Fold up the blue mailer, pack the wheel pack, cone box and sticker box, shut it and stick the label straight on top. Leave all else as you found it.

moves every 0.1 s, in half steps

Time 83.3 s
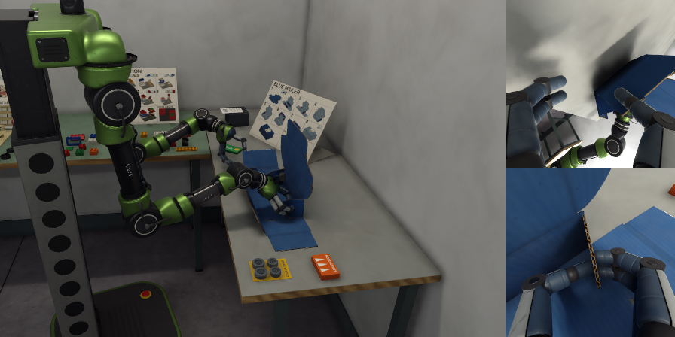C528 R545698548574562475467501406000t500497625i512510629m488512630e424678502 L493689630546572447577439483066t500542641i512459643m488459643e387676611

L510492455502498499500
L510478451502496499500
L510468451504494499500
L510466449504494499500
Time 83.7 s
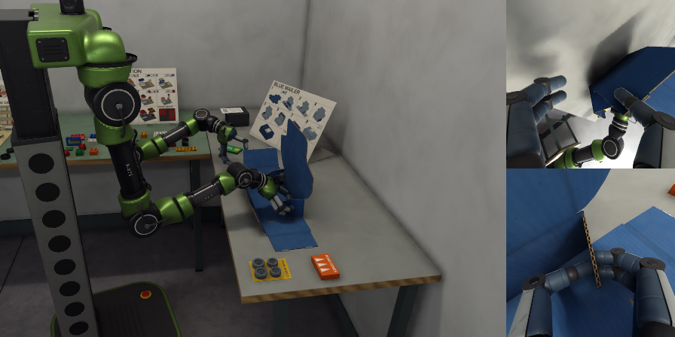C528 R545698548574562475467502406000t500497625i512510629m488512630e424678502 L495685622547572450577439484066t500542641i512459643m488459643e386676608

L511470442505490496500
L512474433507488495500
L513476426509486494500
L514480423510486494500
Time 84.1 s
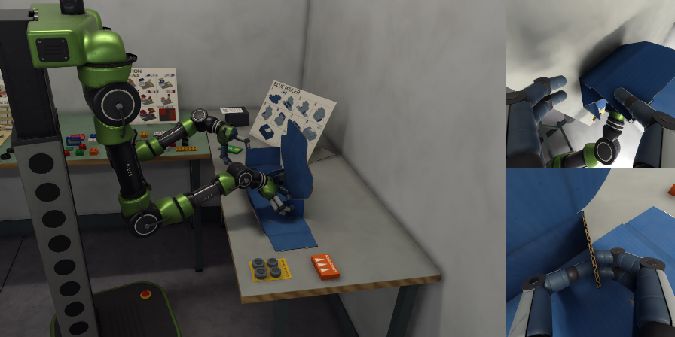C528 R545698548574562475467501406000t500497625i512510629m488512630e424678502 L497681613551573455577438486066t500542641i512459643m488459643e382677603

L514492421511484491500
L511508420511484491500
L511518420511484491500
L512520424511486491500t500495494i500504494m500505494
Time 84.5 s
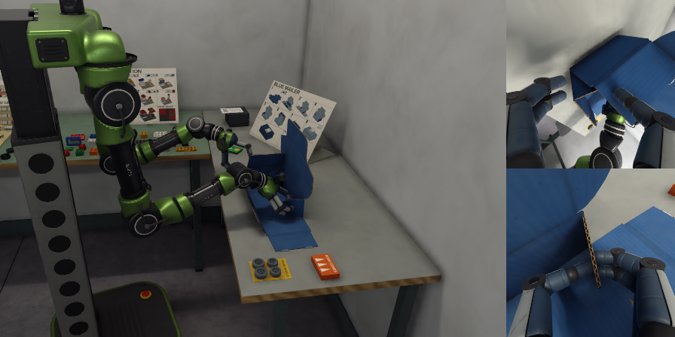C528 R545698548574562475467502406000t500497625i512510629m488512630e424678502 L500682598559573467575435490066t500543641i512459643m488459642e375678599

L515518446508494493500t500489488i500510488m500505493
L519514473505504496500t500494493i500504493m500505493
L524510495501512497500t500495493i500504493m500504493
L527510502499516498500t500497500i500500501m500502500
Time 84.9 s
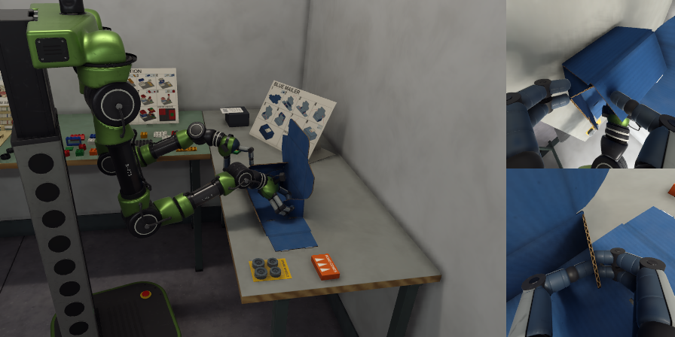C528 R544698548574562475467502406000t500497625i512510629m488512630e424678502 L503684593561572468573433487050t500534631i512467632m488466633e374678598

L529510503499516498500t500491499i500506500m500507501
L529510503499516498500t500485497i500510499m500511500
L523508499500524500500t500490498i500508498m500509499
L516508496501532502500t500490493i500508494m500509492
